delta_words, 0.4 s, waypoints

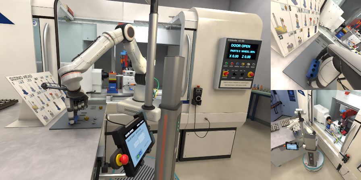R -343 320 709, -1 100 -2, -25 1 97, 56, tips 21 13 177, 21 119 178, 9 62 95, -14 57 85, -30 57 76. Base. Camera 1273, 1 20 98, 100 -4 0

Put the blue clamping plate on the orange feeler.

R left 6 up 26 near 1 tipaway 0 close 15t501519499i502481499m500501495r500502496l500501496 B500500500
